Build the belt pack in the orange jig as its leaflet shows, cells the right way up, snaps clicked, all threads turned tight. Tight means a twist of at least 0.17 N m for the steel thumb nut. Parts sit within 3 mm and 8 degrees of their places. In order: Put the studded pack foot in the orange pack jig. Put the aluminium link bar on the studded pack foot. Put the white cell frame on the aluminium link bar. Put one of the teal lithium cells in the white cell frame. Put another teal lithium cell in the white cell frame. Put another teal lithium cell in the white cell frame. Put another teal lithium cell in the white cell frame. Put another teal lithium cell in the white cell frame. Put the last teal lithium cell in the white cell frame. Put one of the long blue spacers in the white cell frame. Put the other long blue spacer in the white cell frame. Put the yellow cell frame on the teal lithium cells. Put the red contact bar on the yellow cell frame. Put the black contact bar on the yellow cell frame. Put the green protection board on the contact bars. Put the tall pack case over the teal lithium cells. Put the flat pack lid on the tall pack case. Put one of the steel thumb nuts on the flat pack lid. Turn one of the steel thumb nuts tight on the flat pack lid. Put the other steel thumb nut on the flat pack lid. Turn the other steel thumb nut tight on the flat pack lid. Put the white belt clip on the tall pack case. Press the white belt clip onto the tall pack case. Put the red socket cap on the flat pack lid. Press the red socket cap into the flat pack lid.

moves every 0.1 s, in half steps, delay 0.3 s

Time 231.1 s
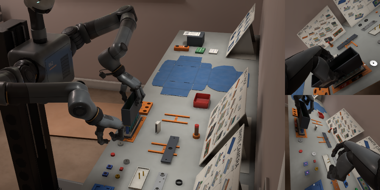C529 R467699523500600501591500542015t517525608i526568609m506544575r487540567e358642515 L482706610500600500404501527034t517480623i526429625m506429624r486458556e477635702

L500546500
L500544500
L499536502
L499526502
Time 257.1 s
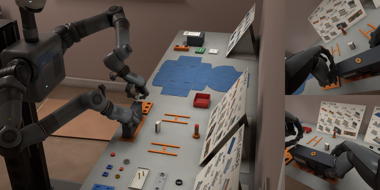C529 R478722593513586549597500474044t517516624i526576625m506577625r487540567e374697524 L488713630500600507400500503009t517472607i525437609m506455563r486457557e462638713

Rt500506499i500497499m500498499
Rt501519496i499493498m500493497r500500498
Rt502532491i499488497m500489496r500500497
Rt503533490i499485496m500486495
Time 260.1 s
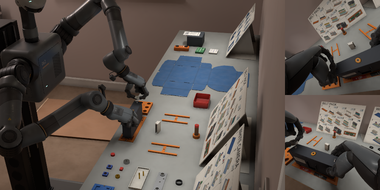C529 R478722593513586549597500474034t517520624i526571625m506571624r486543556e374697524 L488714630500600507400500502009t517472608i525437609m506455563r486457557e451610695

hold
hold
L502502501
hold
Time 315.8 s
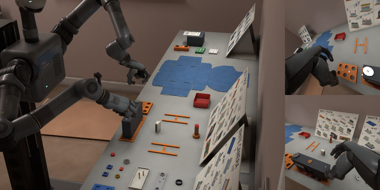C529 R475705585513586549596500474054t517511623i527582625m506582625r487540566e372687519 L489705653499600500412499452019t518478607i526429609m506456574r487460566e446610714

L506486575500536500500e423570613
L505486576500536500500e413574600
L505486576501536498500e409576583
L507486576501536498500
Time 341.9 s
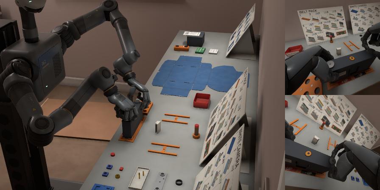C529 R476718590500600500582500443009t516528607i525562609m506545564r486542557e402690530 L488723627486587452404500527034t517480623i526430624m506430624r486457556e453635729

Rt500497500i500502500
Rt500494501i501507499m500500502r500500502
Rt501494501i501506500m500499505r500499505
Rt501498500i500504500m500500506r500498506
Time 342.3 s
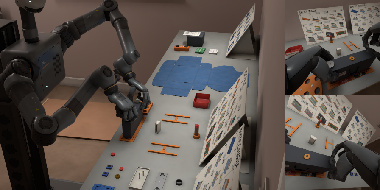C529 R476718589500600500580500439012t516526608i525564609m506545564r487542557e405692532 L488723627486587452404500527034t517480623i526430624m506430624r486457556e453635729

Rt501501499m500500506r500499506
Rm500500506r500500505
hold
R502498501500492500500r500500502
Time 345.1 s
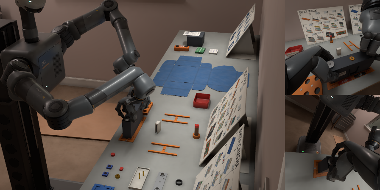C529 R477718592499600500435500576019t517522607i526570609m506544575r487540566e418678537 L488723627486587452404500527034t517480623i526430624m506430624r486457556e453635729

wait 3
Rt500505500i499495500
R500502500
Ri499495500
R500502500i499495500
Ri499495500
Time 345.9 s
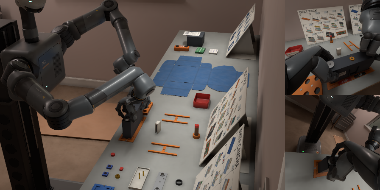C529 R477718592499600500435500576015t517524607i526568609m506544575r487540566e418678537 L488723627486587452404500527034t516481624i526430624m506430624r486457556e453634729

Rt501499500i500498499
Rt501502498i500496497m500500498r500500498
R501502498500506500500t501506498i500494496m500500497r500500497
R503502497500544500500e472496472
R504500495500588500500t500507498i499492497m500500497r500500497
R502498494500608500500m500500497r500500497
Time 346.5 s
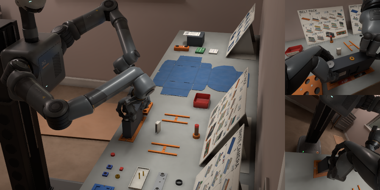C529 R477718592499600500435500576011t517526607i525563609m506544574r487540566e418678537 L488723627486587452404500527034t516481624i526430624m506430624r486457556e454634729

R502498494501610498500m500500497
R504500495501604498500m500500497r500500497
R502500494501598498500t502505498m500500497
R502500494501592498500m500500497r500501497
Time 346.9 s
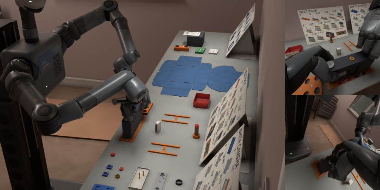C529 R478718591499600499482501598008t516529607i525563609m506544570r487540562e408678529 L488723627486587452404500527034t516481624i526430624m506430624r486457556e453634729

R501500496501586498500
R501500496500582500500m500500497r500501498
R500500497500582500500
R500500497500586500500
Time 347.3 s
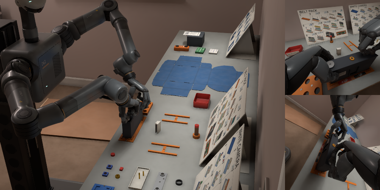C529 R478719590499600499553501585008t516529607i525563609m506544567r487540559e393675520 L488723627486587452404500527034t516481624i526430624m506430624r486457556e453635729

R500500497501590498500m500501499r500501499
R498500499498598499500
R498500499498604499500
R498500499500608500500e572542548
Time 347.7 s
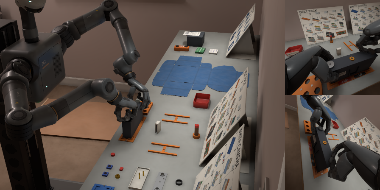C529 R477719590498600500592502539008t516529607i525563609m506544564r487541557e389677519 L488723627486587452404500527034t516481624i526430624m506430624r486457556e453634729

R498500499500604500500t502504499i500494498
R500498500498568499500t501501499i500498499
Rt500499500i500501500
R501500498499504502500i500502500
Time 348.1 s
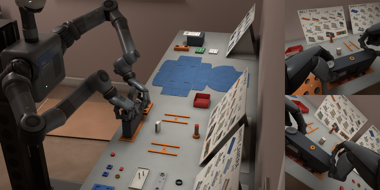C529 R477719589499600500597501475009t516529607i525562609m506545563r486542556e398686526 L488723627486587452404500527034t516481624i526430624m506430624r486457556e453635729

Rt500498500i500502500
Rt500497500i500503500
Rt500494501i500506500m500499502r500499502
Rt501494501m500499505r500499505
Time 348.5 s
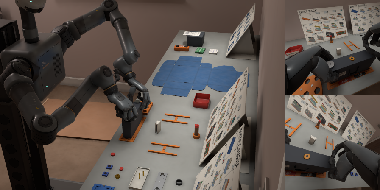C529 R476718589500600500580500439010t516527607i525563609m506545563r486542556e405690531 L488723627486587452404500527034t516481624i526430624m506430624r486457556e453635729

Rt501498500m500500506r500500506
Rm500500506r500499506
Rm500500506r500499505
Rt501501500m500499505r500499504
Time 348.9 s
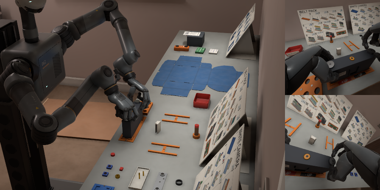C529 R476718589500600500580500440019t516522608i526569609m506544565r487541558e405690532 L488723627486587452404500527034t516481624i526430624m506430624r486457556e453635729

R500498500500492500500
R503498500500454500500m500500502
R504500498502412501500
R503500497502394501500e425450443
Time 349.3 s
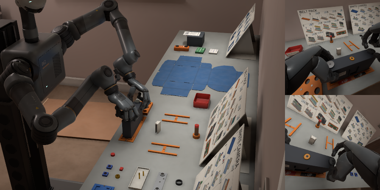C529 R476718589499600500580500440019t517522608i526570609m506544573r487540565e405690532 L488723627486587452404500527034t516481624i526430624m506430624r486457556e453635729

R503498500500394500500
R503498503501400498500
R503500503503406500500
R504500501503412500500
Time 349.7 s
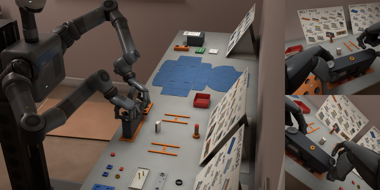C529 R477718589498600500599502488018t517522608i526570609m506544575r487540566e395683523 L488723627486587452404500527034t516481624i526430624m506430624r486457556e453635729

R504498501501416498500
R503500503500416500500
R502500504502414501500
R500500503502412501500
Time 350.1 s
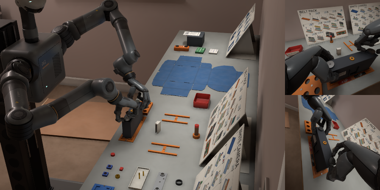C529 R478718590499600499584501554018t517522608i526570609m506544575r487540566e389675519 L488723627486587452404500527034t516481624i526430624m506430624r486457556e453635729

R500500503502408501500 Lt504468490
R499500504500400500500
R499500504500392500500
R499500504499388502500
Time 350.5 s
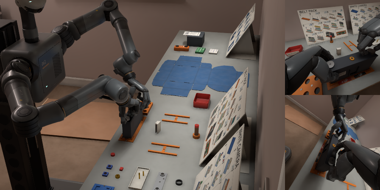C529 R478718590499600499536501593018t517522608i526570609m506544575r487540566e396674521 L488723627486587452404500527034t516481624i526430624m506430624r486457556e453635729

R499500504499394502500
R497500503499434502500
R497502500499476502500
hold
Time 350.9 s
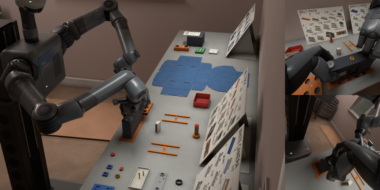C529 R478718591500600500470500595018t517522608i526570609m506544575r487540566e412677532 L488723627486587452404500527034t517481623i526430624m506430624r486457556e453635729

hold
hold
hold
hold
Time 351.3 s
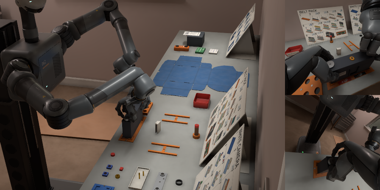C529 R477718592499600501435499576018t517522608i526570609m506544575r487540566e418677537 L488723627486587452404500527034t517481623i526430624m506430624r486457556e453635729

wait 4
Rt500505500i500495500
hold
Ri500495500
R501502498i500495500
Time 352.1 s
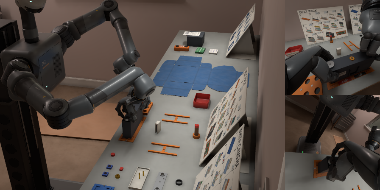C529 R477718592499600500435499576018t517522608i526570609m506544575r487540566e418677537 L488723627486587452404500527034t517481623i526430624m506430624r486457556e453635729

Rt500501500i500495500
Rt500498499i500499499
Rt500501499i500497498m500500499r500500499
Rt501504498i500495497m500500497r500500497
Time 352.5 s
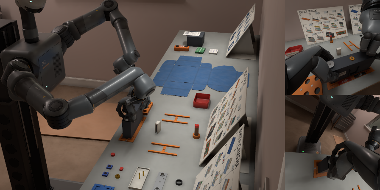C529 R477718591499600500435499576011t517527608i526564609m506544575r487540566e418677537 L488723627486587452404500527034t517481623i526430624m506430624r486457556e453635729

Rt501506498i500493497
Rm500500497r500500497
Rt500506498i499491496m500500497r500500497
Rm500500497
Rm500500497r500500497
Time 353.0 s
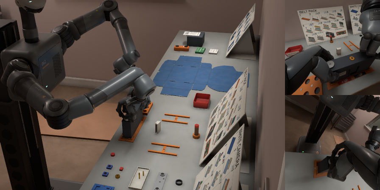C529 R477718592499600500435499576009t518528607i525563609m506544573r487540564e418677537 L488723627486587452404500527034t517481623i526430624m506430624r486457556e453635729

Rm500500497
R503500500498520499500m500500497r500501497e487496487
R504500498498564499500
R504500495500598500500m500500497r500501498
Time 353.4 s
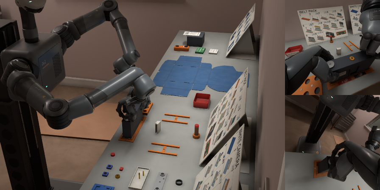C529 R477718592499600500435499576009t517528607i525563609m506544569r487541561e418677537 L488723627486587452404500527034t517481623i526430624m506430624r486457556e453635729

R504500495501610498500e419494438
R504500495501608498500
R502500494501602498500t501506498m500501499r500501499
R502500494501596498500
